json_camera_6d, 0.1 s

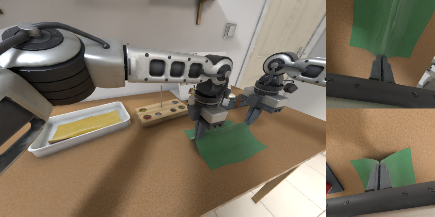R 337 48 424, 0 85 53, 31 50 -81, 2. L 120 86 364, 1 85 53, 31 50 -81, 2. Base. Head -7 31. Camera 325, 0 -85 -52
{"right": {"position": [0.337, 0.048, 0.424], "rotation": [0.951, -0.162, 0.262, 0.308, 0.502, -0.808], "gripper": 0.002}, "left": {"position": [0.120, 0.086, 0.364], "rotation": [0.951, -0.170, 0.259, 0.309, 0.498, -0.810], "gripper": 0.002}, "base": [0.000, 0.000, 0.000], "head": [-0.121, 0.550]}

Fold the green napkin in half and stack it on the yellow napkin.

{"right": {"position": [0.337, 0.028, 0.412], "rotation": [0.951, -0.162, 0.262, 0.308, 0.501, -0.809], "gripper": 0.004}, "left": {"position": [0.120, 0.067, 0.352], "rotation": [0.951, -0.168, 0.259, 0.309, 0.497, -0.811], "gripper": 0.003}, "base": [0.000, 0.000, 0.000], "head": [-0.120, 0.550]}
